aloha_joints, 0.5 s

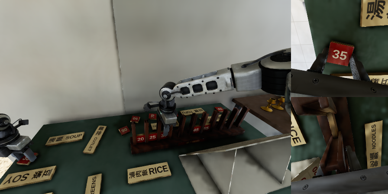R joints 107 34 -126 92 -75 64 -39, 480 -187 88, 0 1 -100, 100 -2 0, 30. L joints 80 52 -102 58 -85 70 -10, 520 435 15, 0 0 -100, -28 -96 0, 49. Torso joints 353. Base. Camera 128 -19 500, 84 -18 -51, -21 -98 0
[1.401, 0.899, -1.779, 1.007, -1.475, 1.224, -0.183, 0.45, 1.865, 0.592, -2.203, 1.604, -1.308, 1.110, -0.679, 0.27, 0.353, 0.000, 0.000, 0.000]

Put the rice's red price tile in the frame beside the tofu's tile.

[1.480, 0.976, -1.733, 1.118, -1.439, 1.308, -0.249, 0.33, 1.968, 0.620, -2.148, 1.622, -1.242, 1.232, -0.698, 0.27, 0.353, 0.000, 0.000, 0.000]
